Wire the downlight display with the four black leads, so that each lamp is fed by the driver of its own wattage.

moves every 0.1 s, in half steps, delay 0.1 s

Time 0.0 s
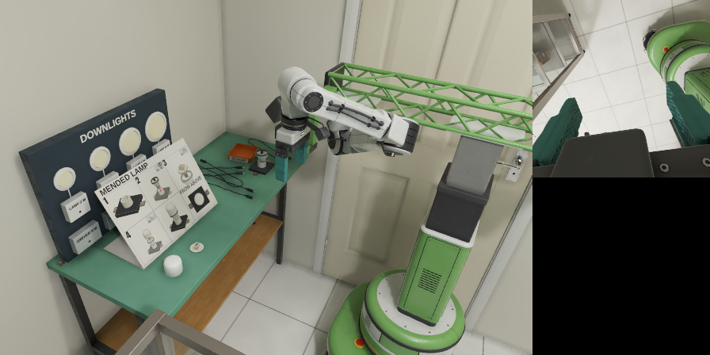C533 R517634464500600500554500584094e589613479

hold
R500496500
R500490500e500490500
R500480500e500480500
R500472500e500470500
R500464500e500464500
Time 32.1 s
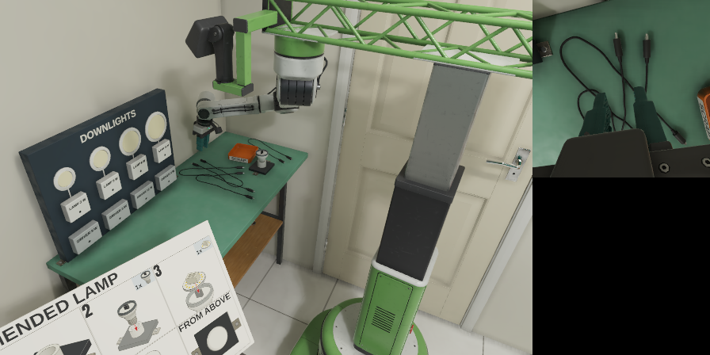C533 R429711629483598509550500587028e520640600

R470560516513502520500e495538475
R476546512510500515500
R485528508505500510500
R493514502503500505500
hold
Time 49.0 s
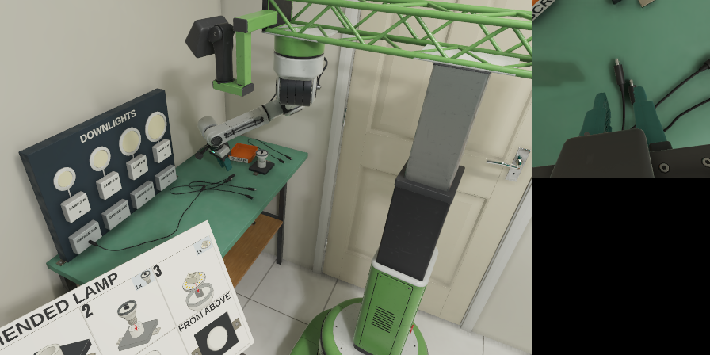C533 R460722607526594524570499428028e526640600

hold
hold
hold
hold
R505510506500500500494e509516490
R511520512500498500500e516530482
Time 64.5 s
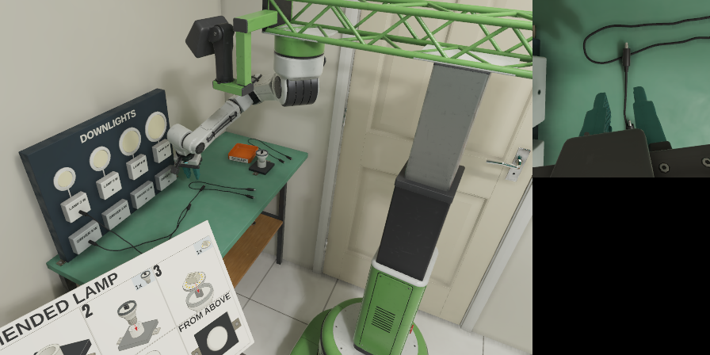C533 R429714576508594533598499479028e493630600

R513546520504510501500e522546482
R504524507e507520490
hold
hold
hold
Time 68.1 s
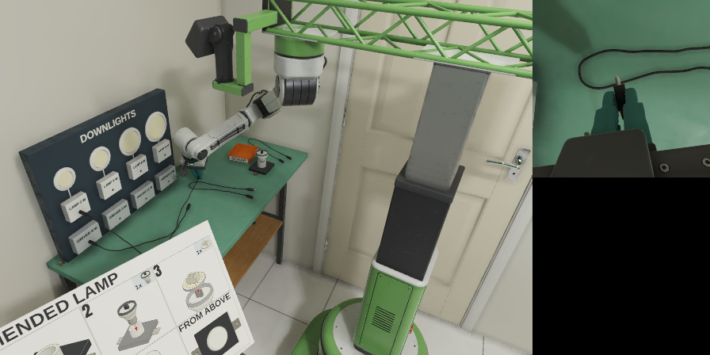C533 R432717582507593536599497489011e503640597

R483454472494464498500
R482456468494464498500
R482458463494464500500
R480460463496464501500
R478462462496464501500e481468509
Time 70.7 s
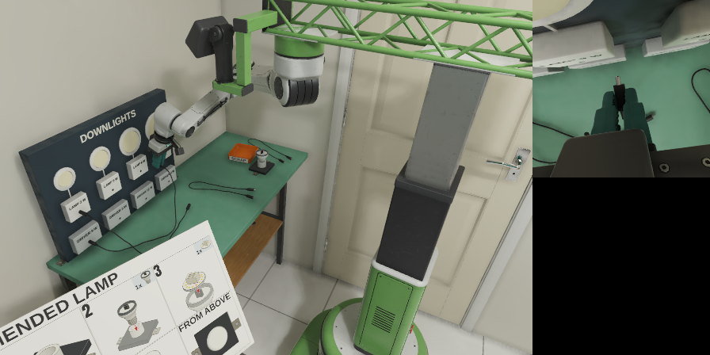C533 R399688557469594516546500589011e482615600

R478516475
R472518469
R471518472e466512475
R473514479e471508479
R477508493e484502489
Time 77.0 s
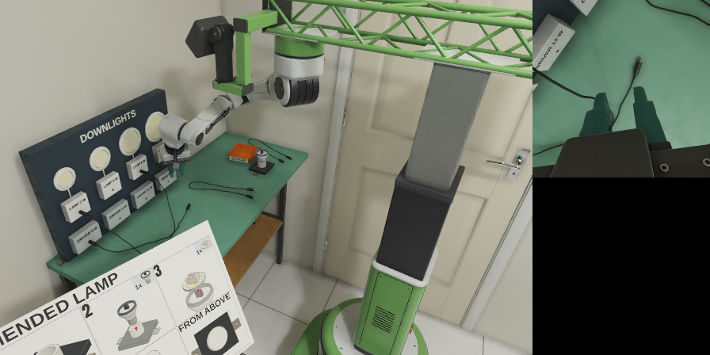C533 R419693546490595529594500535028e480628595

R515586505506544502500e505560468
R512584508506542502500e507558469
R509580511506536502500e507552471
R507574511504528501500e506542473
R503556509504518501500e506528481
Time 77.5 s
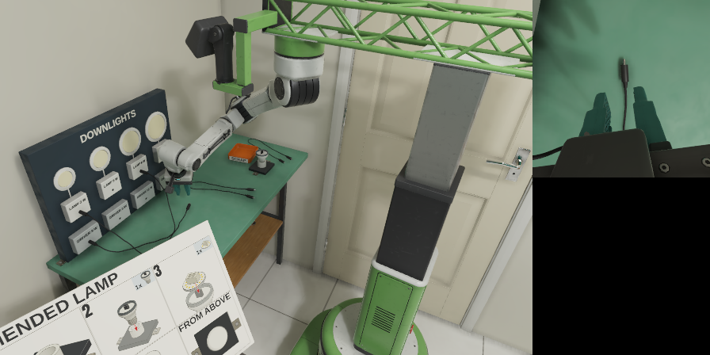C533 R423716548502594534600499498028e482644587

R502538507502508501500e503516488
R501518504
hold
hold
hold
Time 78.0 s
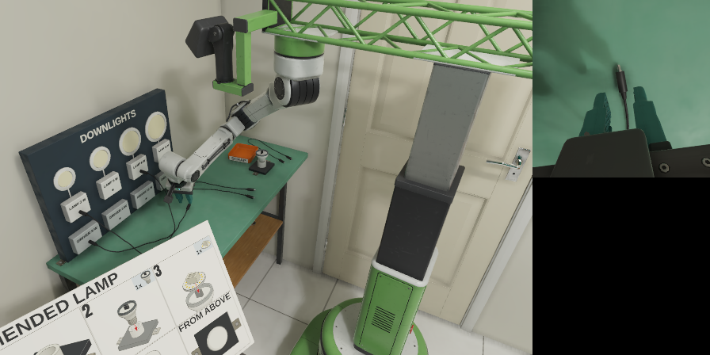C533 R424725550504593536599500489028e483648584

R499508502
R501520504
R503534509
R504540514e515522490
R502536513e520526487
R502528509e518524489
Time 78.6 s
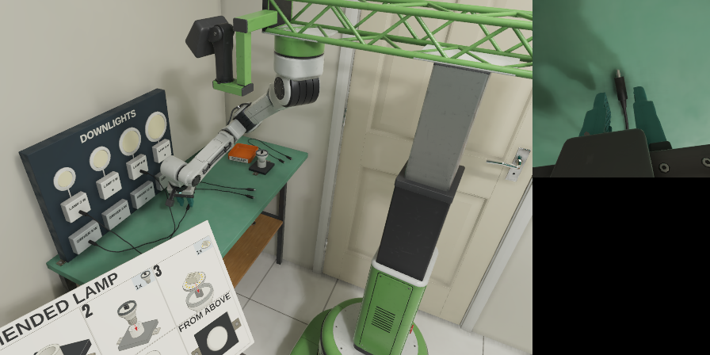C533 R424731552504593536599500489028e484650583

R500518506
R501512504
hold
hold
R500500500500500500472
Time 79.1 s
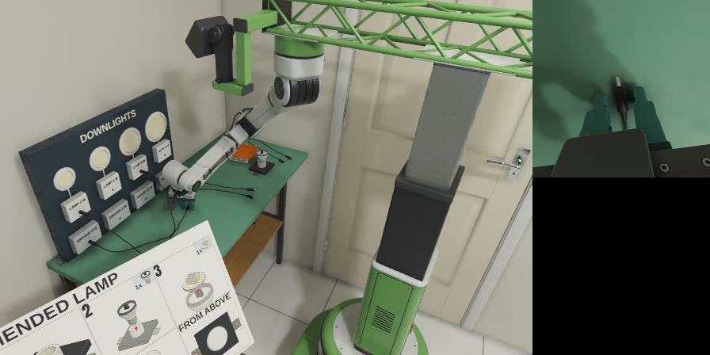C533 R424736553504593536599500489028e487654581

hold
hold
hold
hold
hold
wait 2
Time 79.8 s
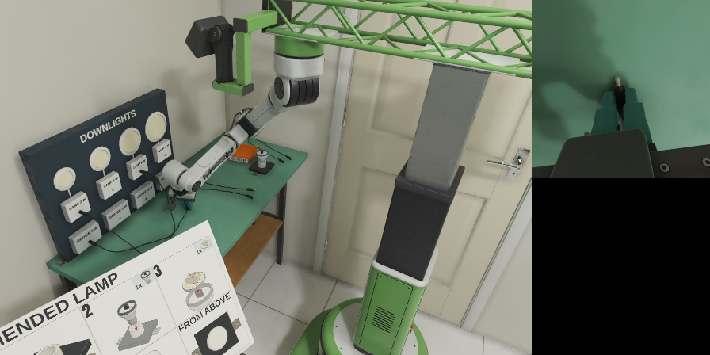C533 R424736553504593536599500489011e487654581

R500490500
R500478500
R500460500500496500500
R501448498498490499500
R502440494498482499500e500470527
R502438492496478499500e498464529
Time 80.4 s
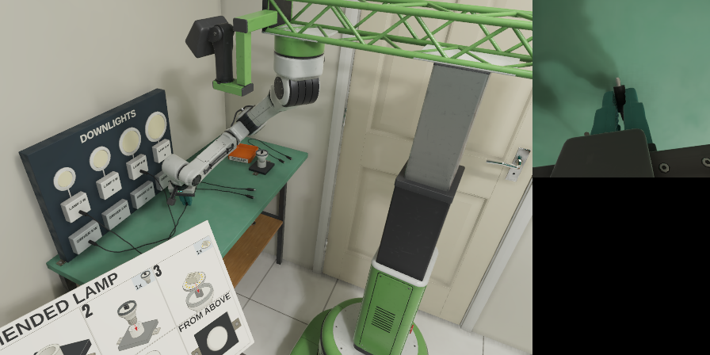C533 R424729553503594535600500493011e488652583

R502436488496474499500e498464527
R501436484496474499500e497466524
R504438480496474499500e496468522
R502440478496474499500e492468519
R498444472496472499500e486468512
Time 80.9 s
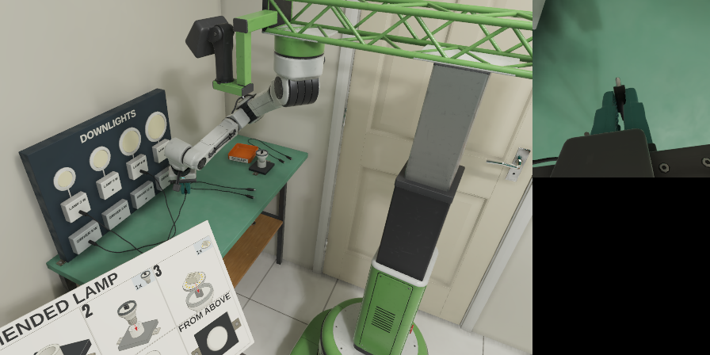C533 R425712550495595532599500516011e487642590

R494450465498472499500
R487456459498474499500
R481464451498474499500
R474474446498472499500
R470484445500472500500e452486478
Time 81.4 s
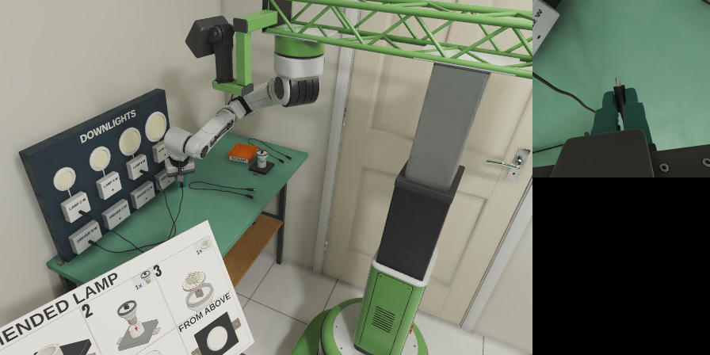C533 R422699540488595528592500540011e481636591

R467492444499474502500e451486475
R464498445499474502500e454490472
R461506449499472502500e459494471
R457512454499472502500e461494470
R454520465501472502500e468496474
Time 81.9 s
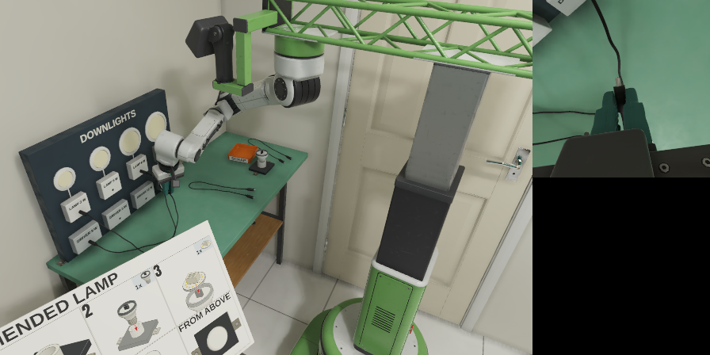C533 R413698526481595524579500561011e469633584

R454528480501472504500e477496481
R455536497501474504500
R455540512501474502500
R457544518503472503500
R457542518503474505500
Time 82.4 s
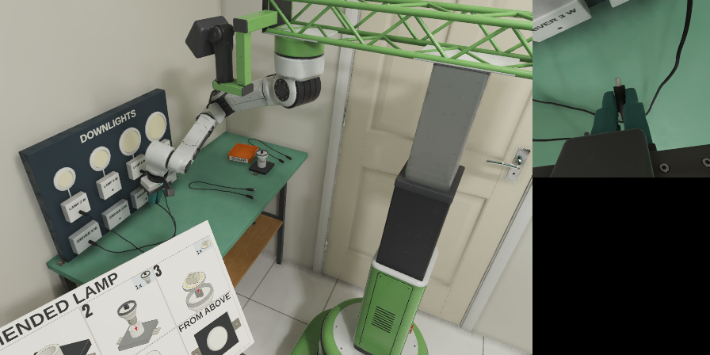C533 R401706522474595520561500579011e463633579

R456542514501478504500e492498493
R455540512501482502500
R452536507
R455534503500496500500
R465524500
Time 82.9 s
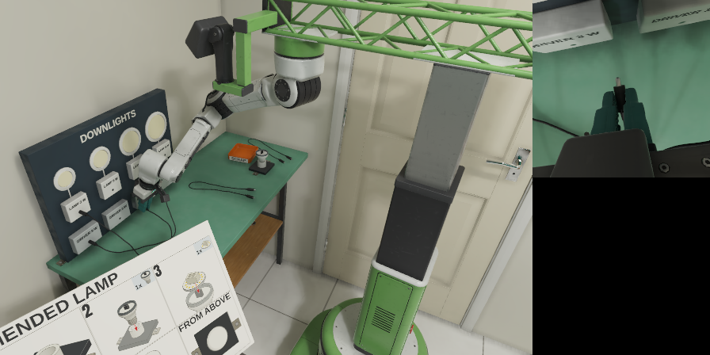C533 R388717526469594516546500589011e460633576

R477514501
R489506501
hold
hold
R496504493
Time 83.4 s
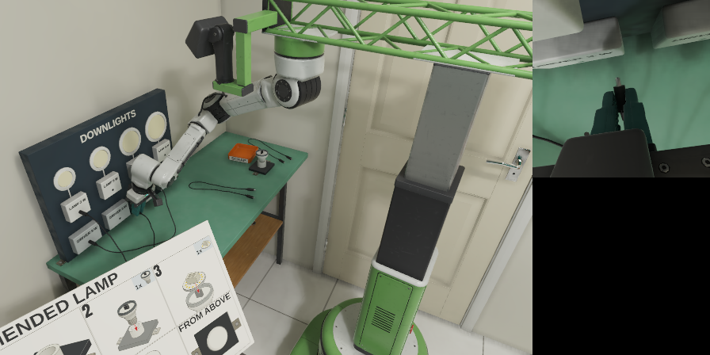C533 R383721526469594516546500589011e458635573

R488508486
R478516475e479506467
R474520469e475506459
R471518471
R473514479
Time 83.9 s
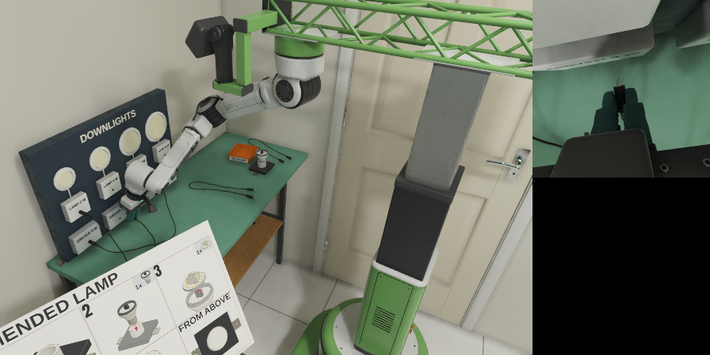C533 R378725520469594516546500589011e454636566

R475508493
R480502503
R486498506
R490498505
hold
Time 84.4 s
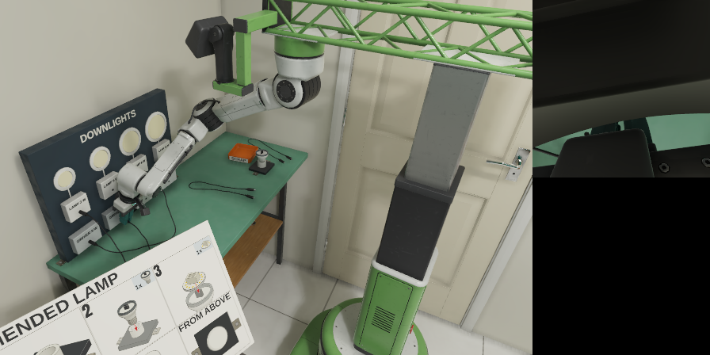C533 R373726520469594516546500589011e451637561

hold
hold
R495500503501500502500
R493500504
R488498505
R485498508
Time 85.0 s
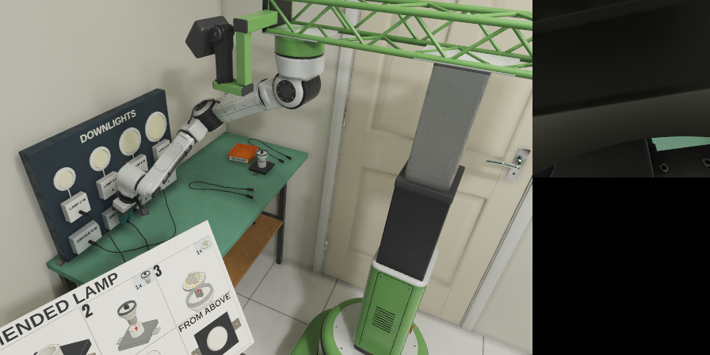C533 R372726520468593516546500589011e451637560

R483498509
R483498509501500504500
hold
R490498505
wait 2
R496500501
R502500499499500502500e499496502
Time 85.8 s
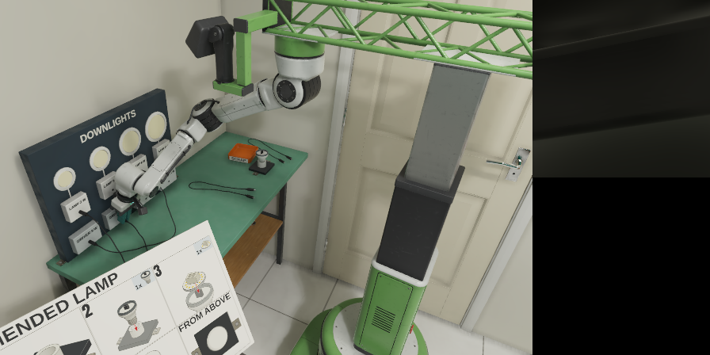C533 R370726521469594516546500589011e451637560

hold
R502500499
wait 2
R500500500
R498500501501500498511
hold
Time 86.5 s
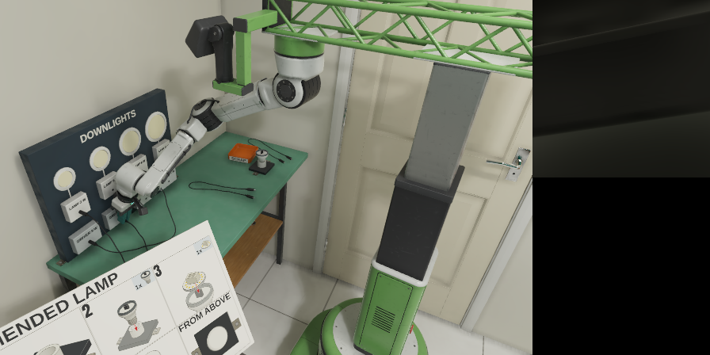C533 R370726521468593516546500589011e451637560

hold
hold
hold
hold
R500498500500500500506
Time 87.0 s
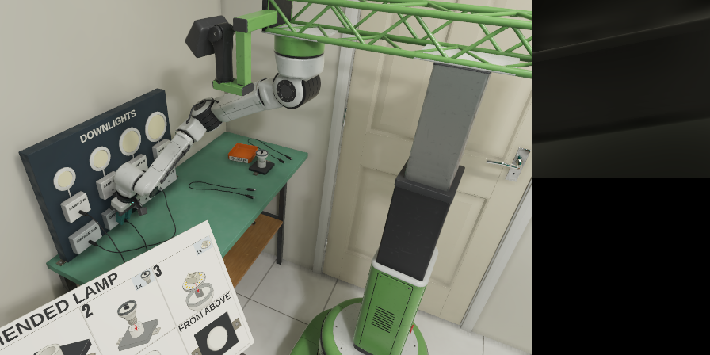C533 R370726521468593517546500589022e450637560

R505490497
R512478493500498500500
R519462491500496500500
R524448488501494498500
R534440485504484493500e497458530
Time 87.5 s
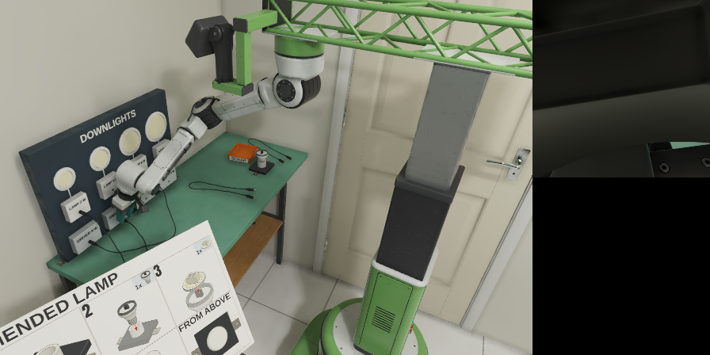C533 R373722520468593516545500589028e451635562

R543438482505472489500e493446531
R550440486508460486500
R556444494510454482500
R561450506508452481500
R561454518508450481500e512436545
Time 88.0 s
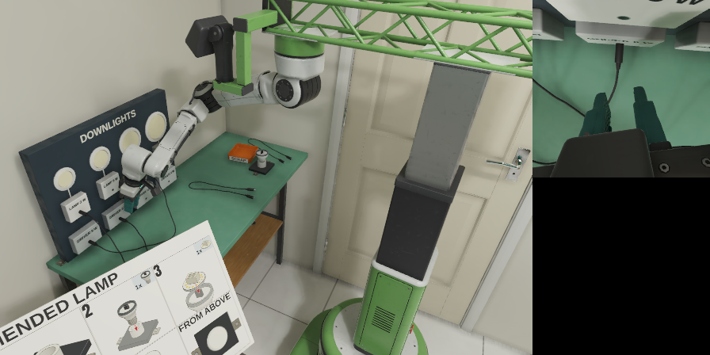C533 R384707516473595513518492598028e451622571

R562460531505450483500e517434547
R560464537505450483500
R563470542505450483500
R565476542503448484500
R566484545503450484500
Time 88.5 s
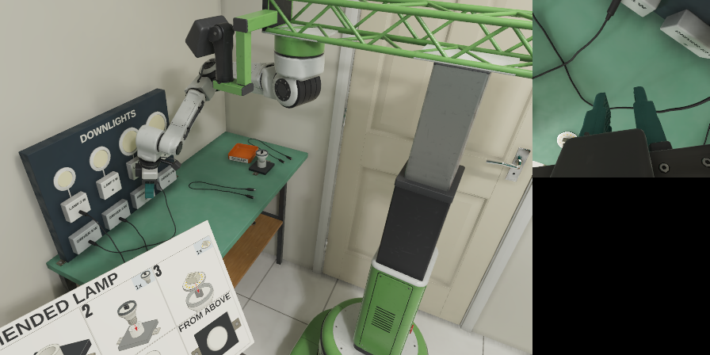C533 R400696523483598508472487595028e457607584

R565488547500450485500e540450541
R565490547500450485500e539450537
R567494547500448485500e540454535
R566496545498448487500e543456532
R565498547497450489500
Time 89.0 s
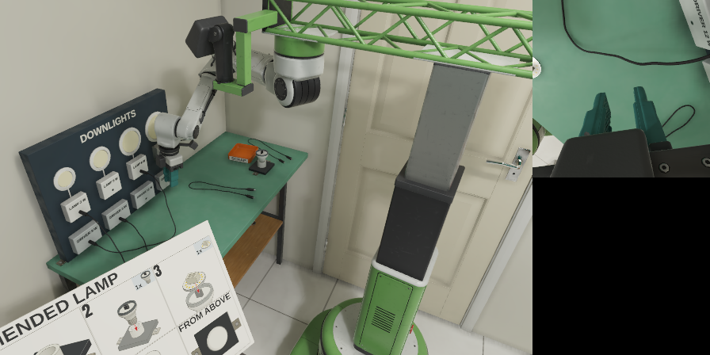C533 R418693535493600503431493572028e468595594

R568498545495450488500
R566498545495450488500
R566500545495450488500
R565500547495448490500e541462516
R568502545492448491500e547470518
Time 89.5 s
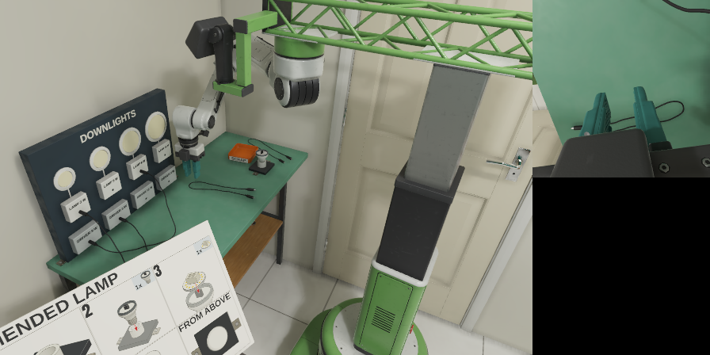C533 R435693547503600498406503533028e480585601

R565504547490450491500e563494527
R565508547490450491500e569506529
R566510545490448493500e568512524
R564516544488448492500e565516521
R562522544488450492500e565526519
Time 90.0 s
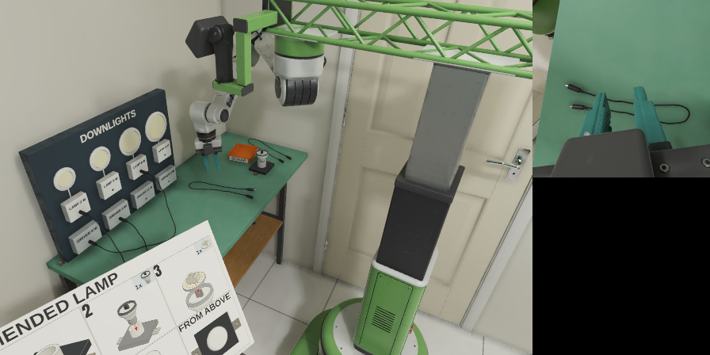C533 R453694559512599493402511486028e496582608

R561528541487450494500e562528516
R559534540485450494500e561538514
R556542537485450495500e564556511
R552550534483450495500
R548554529483450495500e548568502
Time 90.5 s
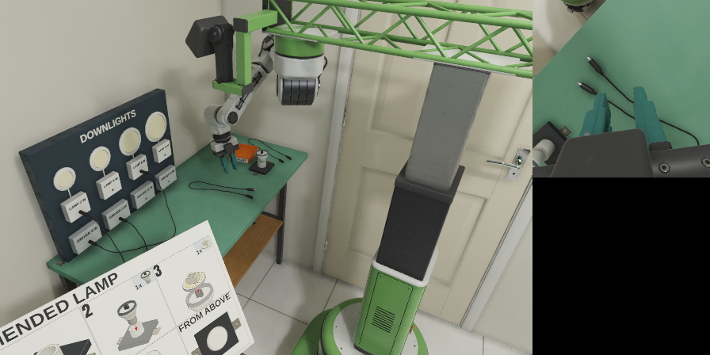C533 R469703570522597488419511443028e514592612

R541558523482452497500e551580498
R536566513482456497500e546588493
R529566509486462498500e531580488
R518558501490476499500e518562489
R511542499496488501500e505540491
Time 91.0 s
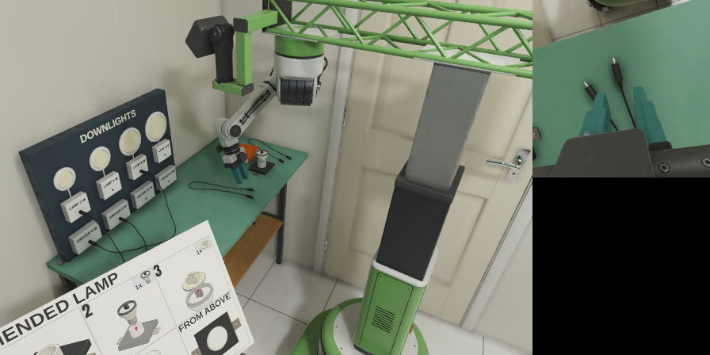C533 R479719575531594484449502414028e524612610

R504520499500494500500
R502506499
hold
hold
hold
R504508499e507514496
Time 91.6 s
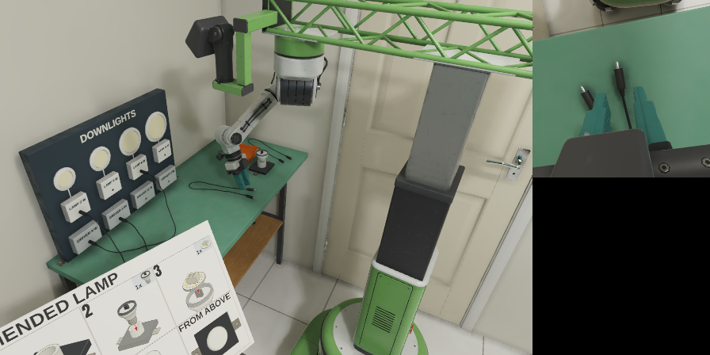C533 R481725575532593484454500411028e525617609

R509520497e515528492
R514532494e525544487
R517540491e524546484
R515538492e519540485
R510528495500500500500e517532486
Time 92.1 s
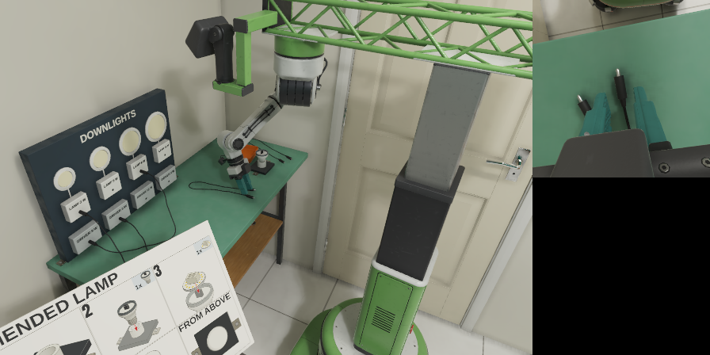C533 R484731573532593484454500411028e529624607

R507518496e516528488
R505512497e515522490
R502506499e511514493
hold
hold
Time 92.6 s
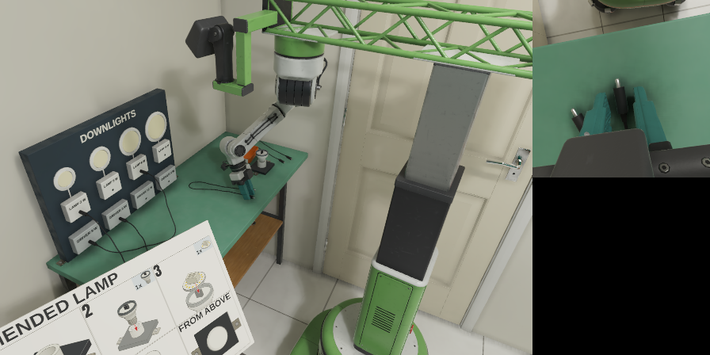C533 R485736573532593483454500411028e533631604

R500500500500500500472
hold
hold
hold
hold
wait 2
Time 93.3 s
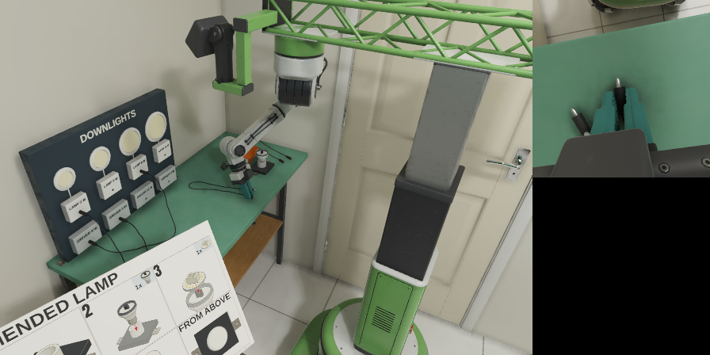C533 R485736573532593484454500411011e533631604

hold
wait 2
R500488500
R500474500500502500500
R497448503504508501500
R492428506506514500500
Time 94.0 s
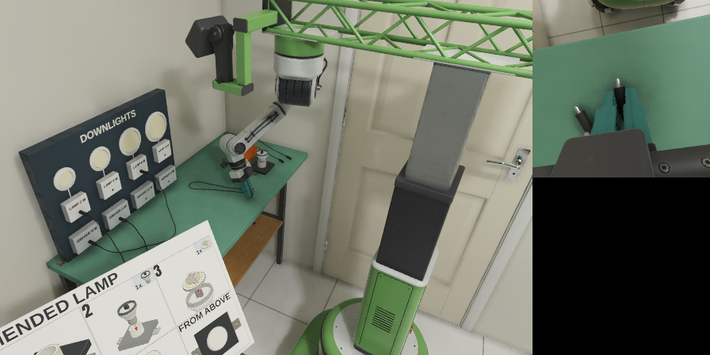C533 R485732573532593484453500412011e534629604

R486412511508520500500
R479406515510526501500
R473404519512528502500
R470404522512530502500
R468404524510530501500
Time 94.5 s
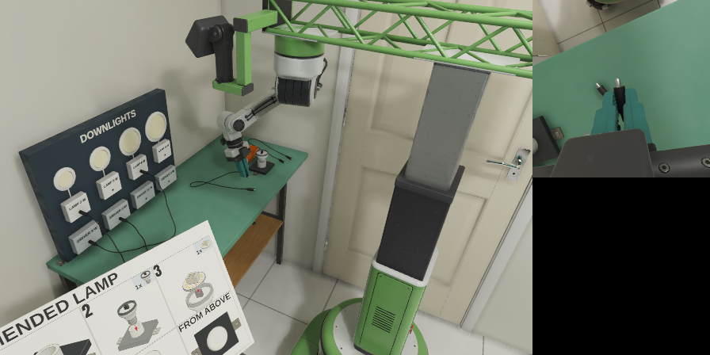C533 R480708577527595486436507424011e538617608

R467406526510530501500
R467406528510530503500
R467406528510532503500
R469406528510532503500
R469408528510530503500
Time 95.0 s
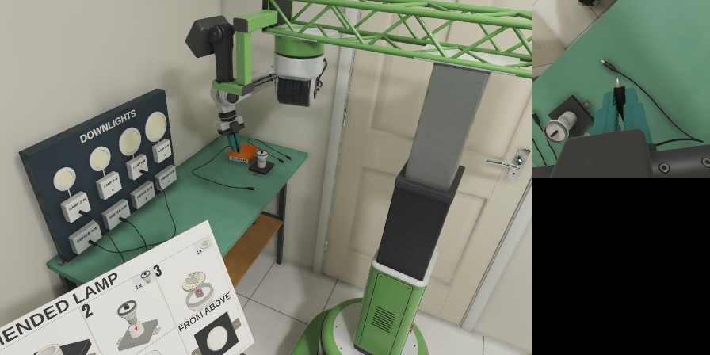C533 R471683584521597489417512446011e539603610

R470408531510530503500
R470406531510532503500e494440500
R469406533510532503500e496434499
R469406533507530504500e495438496
R471408535508530507500e500440494
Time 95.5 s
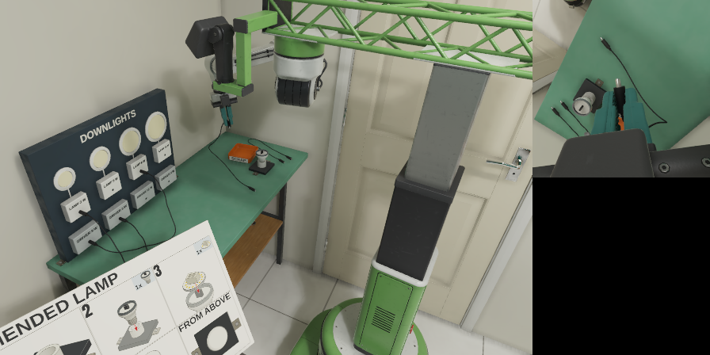C533 R464658592515598492405513473011e538588610

R471408535510532509500
R469408535510532515500
R466408536513532520500
R466406536514532523500e519456487
R465406533512532524500e519456485
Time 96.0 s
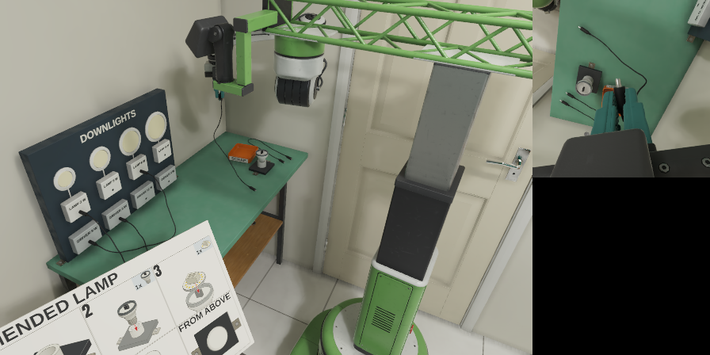C533 R455634602501600499400501503011e540574608

R466406532509530526500e519460485
R462406530509530526500e510464486
R458406523507532525500e499466489
R453412509503532524500
R448426485502530521500e472490502
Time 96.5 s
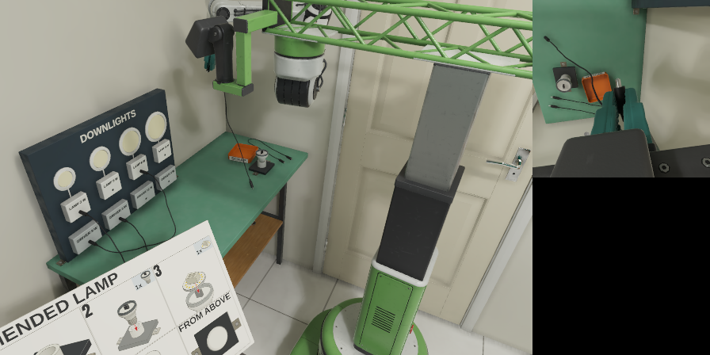C533 R445609609480597510407477530011e543564604

R444444463499530516500e458496506
R445470438495530511500e443504510
R448490422494530507500e435506510
R451508412493530504500e432494503
R454518409491530503500e434488499
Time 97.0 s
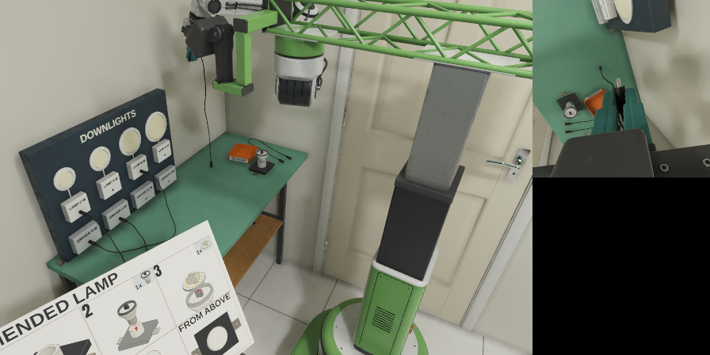C533 R431599595472595515423469555011e531562606

R458524408489530503500e425514505
R460528409489530503500e422516502
R462532411489530501500
R466534411489530501500
R466538411489530501500
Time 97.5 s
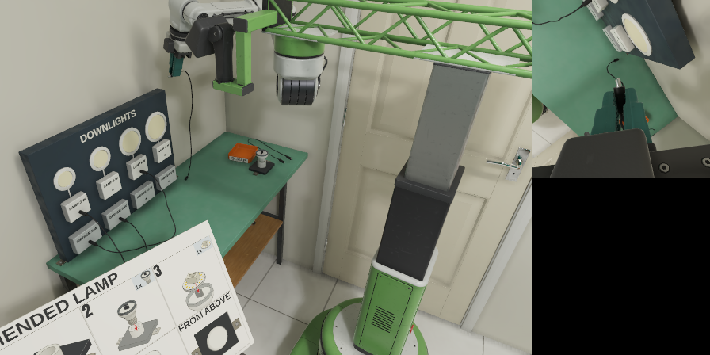C533 R420607571474596513441474577011e511562606

R467540413491530502500e425492478
R469544414491530502500e424496475
R471548416491530503500e424502473
R471554416491532503500
R474558419491532503500
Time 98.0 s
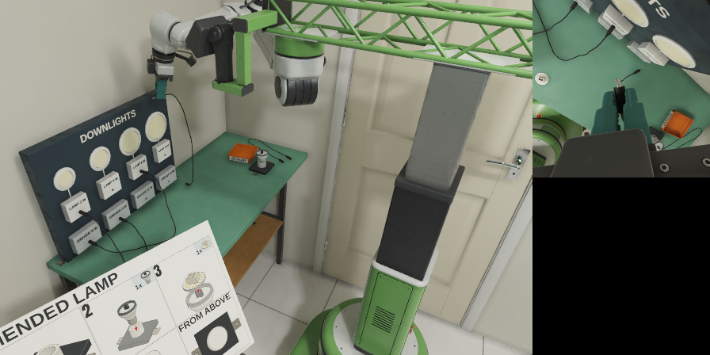C533 R411619549476596512466480592011e491561600

R475562422491530503500
R478564427491530503500
R479568429493530504500e429532464
R478574433493530504500e434536464
R478578439492530506500
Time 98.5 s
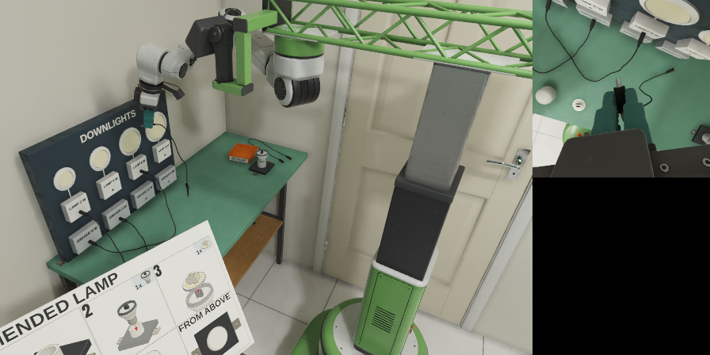C533 R404636529477597512493486599011e470568592

R479584450493530508500
R479588467495530509500
R480592482495530511500e468570482
R481594501495530511500e482570490
R480594517494530513500e497574503
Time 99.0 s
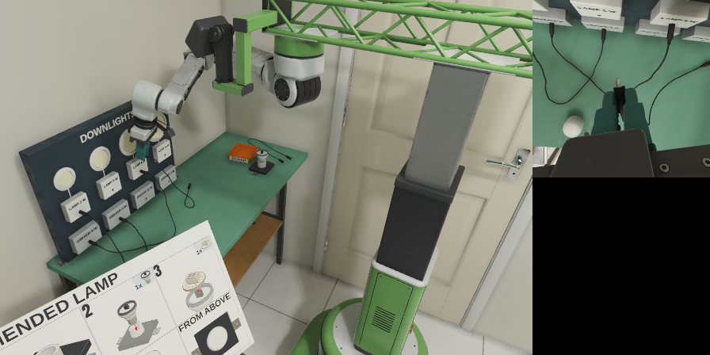C533 R398660519474595514522492597011e457584584

R473592527492530512500e505576506
R464588529493526510500e501572498
R452580521495520509500e493562488
R445568515498514506500
R452546509499506504500
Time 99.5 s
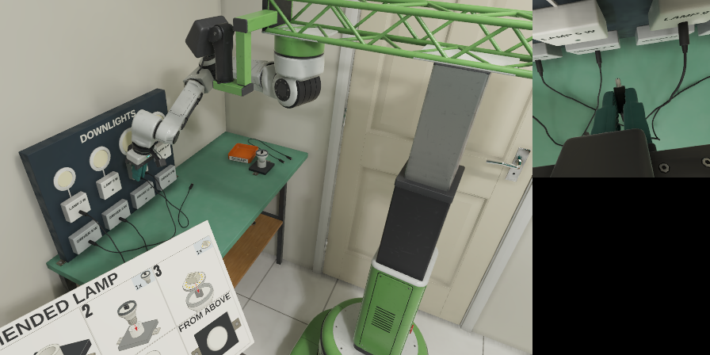C533 R389683525469594516544499590011e456602583

R465528504
R480510503
hold
hold
R500498500
hold
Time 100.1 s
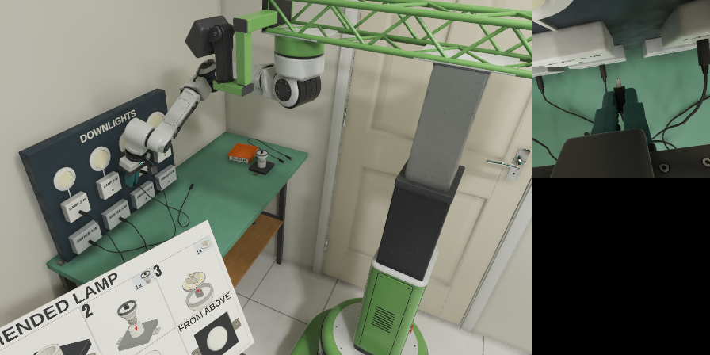C533 R383689526468593516545500589011e453608580

R497502495
R493506489
R483512480
R475518472
R472520469e472512460
R472516475
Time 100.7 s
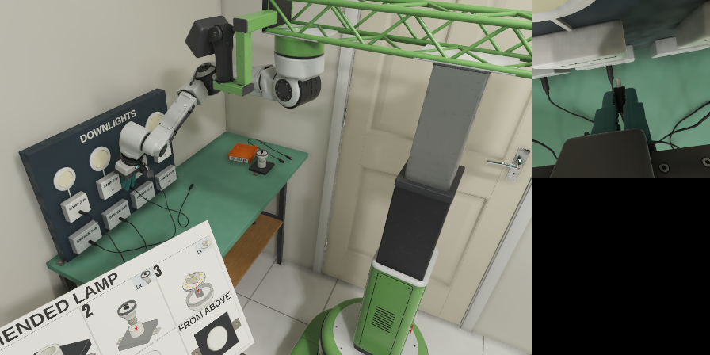C533 R379691522468593516545500589011e450611576

R475510486
R478504498
R482500505
R488500507
R494500505
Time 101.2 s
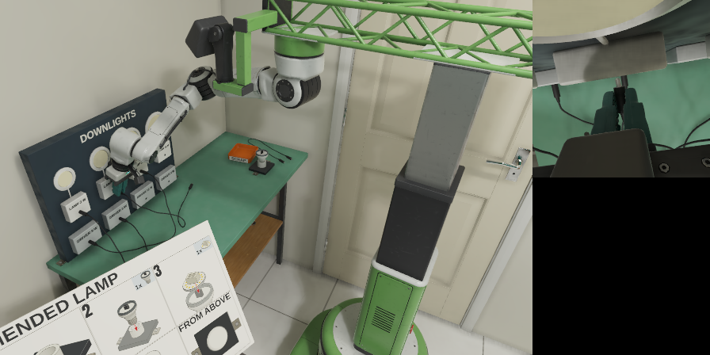C533 R373694519468593516545500589011e447612570

hold
hold
R495500503
R491498503
R488498505501500502500
